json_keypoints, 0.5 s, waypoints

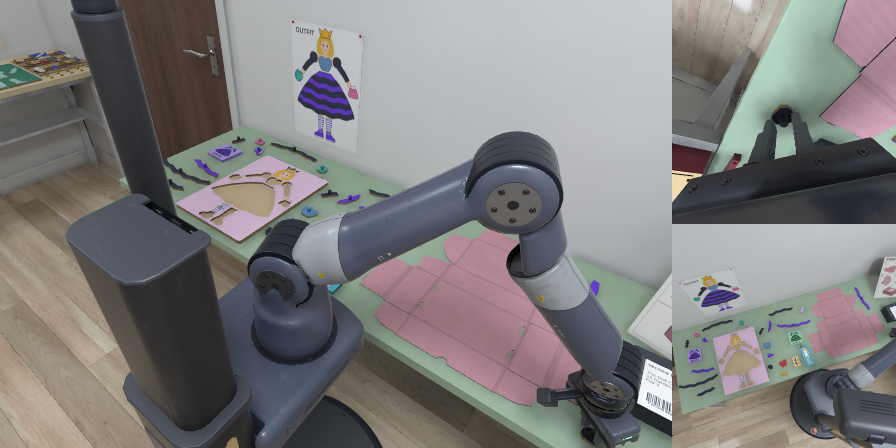R 269 -521 29, 23 -21 -95, 66 75 0, 24. Base. Camera -304 -357 763, 64 46 -61, 60 -80 2
{"arm": {"points": [241.3, -495.7, 143.4, 254.4, -537.0, 29.4, 283.5, -504.3, 29.3]}, "base": [0.0, 0.0, 0.000]}

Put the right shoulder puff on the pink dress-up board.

{"arm": {"points": [241.9, -496.0, 137.6, 262.9, -528.4, 23.6, 276.2, -513.5, 23.5]}}
